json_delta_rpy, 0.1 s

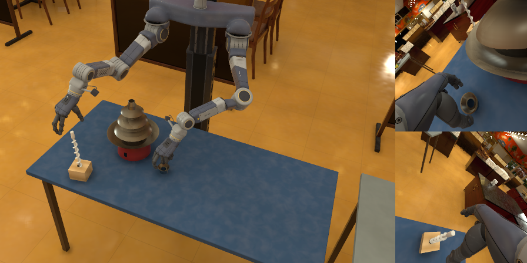R 715 -404 302, 0 0 -100, 89 -46 0, 96, tips 15 -12 123, 24 104 125, 6 106 125, -10 41 66, -22 39 60. L 590 -30 66, 0 0 -100, -79 61 0, 75, tips 15 -2 124, 23 -91 126, 6 -92 125, -10 -40 66, -21 -39 59. Base. Camera 1826 325 1338, -76 -12 -64, -21 98 6

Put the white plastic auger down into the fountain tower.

{"right": {"position": {"x": -0.1, "y": -0.3, "z": -2.1}, "rotation": {"roll": -0.1, "pitch": -0.5, "yaw": 0.0}, "thumb": {"thumb_x": -0.1, "thumb_y": 6.3, "thumb_z": 1.1}, "index": {"index_x": 0.1, "index_y": -4.3, "index_z": 0.6}, "middle": {"middle_x": 0.0, "middle_y": -3.8, "middle_z": 0.3}}}
